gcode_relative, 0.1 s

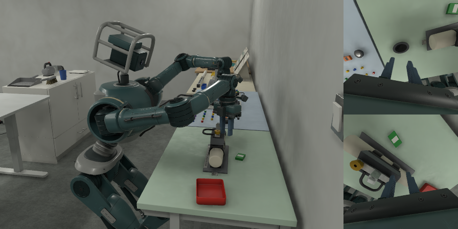R 486 -43 151, 2 0 -100, 79 -62 2, 30. L 445 283 181, 0 1 -100, -44 -90 -1, 34. Base. Camera 536 -1247 598, -22 93 -30, 97 23 0

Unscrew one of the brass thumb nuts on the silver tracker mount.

T1 G91 G1 X-5.9 Y2.2 Z0.1 A0.0 B0.0 C0.0 S30.6
M100 (base) -0.1 0.3 0.0
